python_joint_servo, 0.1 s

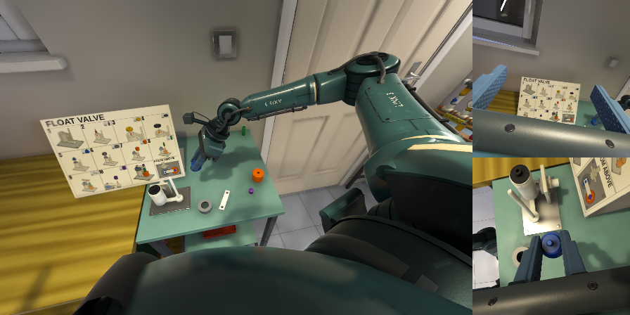R joints 98 49 -113 106 -73 39 -28, 478 -109 140, 17 56 -81, 96 -28 0, 24. L joints 29 67 58 131 -78 90 20, 285 354 565, 92 -39 -7, -39 -92 -1, 110. Torso joints 404. Base. Head -30 45. Camera 99 -41 534, 61 -35 -71, -50 -86 0
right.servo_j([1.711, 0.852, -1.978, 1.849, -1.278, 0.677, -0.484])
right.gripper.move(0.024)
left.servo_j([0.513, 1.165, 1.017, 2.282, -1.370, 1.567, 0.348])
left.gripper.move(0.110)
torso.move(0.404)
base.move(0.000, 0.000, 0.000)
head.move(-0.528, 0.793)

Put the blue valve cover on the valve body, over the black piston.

right.servo_j([1.735, 0.747, -1.916, 1.812, -1.227, 0.741, -0.485])
right.gripper.move(0.017)
left.servo_j([0.513, 1.164, 1.018, 2.283, -1.370, 1.568, 0.347])
head.move(-0.526, 0.791)
